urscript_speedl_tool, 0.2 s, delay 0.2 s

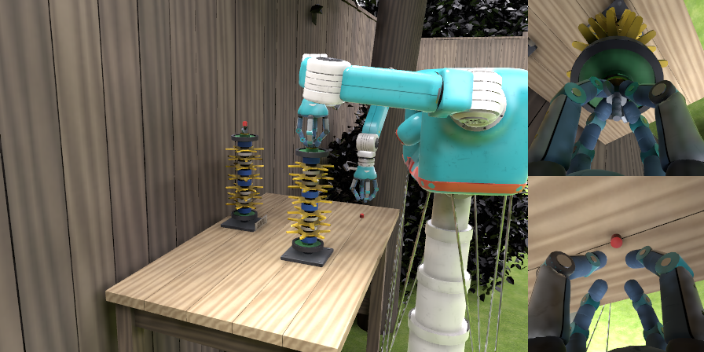R 391 462 1664, 0 100 0, 100 0 3, 29, tips 0 -21 123, 21 0 123, 0 21 123, -21 0 123. L 141 194 1283, 0 100 0, 97 0 -26, 12, tips 0 13 123, 13 0 123, 0 -12 123, -17 0 123. Base. Camera 543, 0 22 97, 100 -1 0

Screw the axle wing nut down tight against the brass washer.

speedl(in_tool([0.000, 0.000, 0.000, 0.00, 0.00, 0.00]), a=5) # right
rq_move(197) # right
set_thumb([0.000, 0.000, 0.000]) # right
set_index([0.000, 0.000, 0.000]) # right
set_middle([0.000, 0.000, 0.000]) # right
set_ring([0.000, 0.000, 0.000]) # right
speedl(in_tool([0.000, 0.000, 0.000, 0.00, 0.00, 0.00]), a=5) # left
rq_move(214) # left
set_thumb([0.000, 0.022, -0.001]) # left
set_index([0.017, 0.000, -0.002]) # left
set_middle([0.000, -0.013, 0.001]) # left
set_ring([-0.020, 0.000, -0.002]) # left
set_base([0.000, 0.000, 0.00])
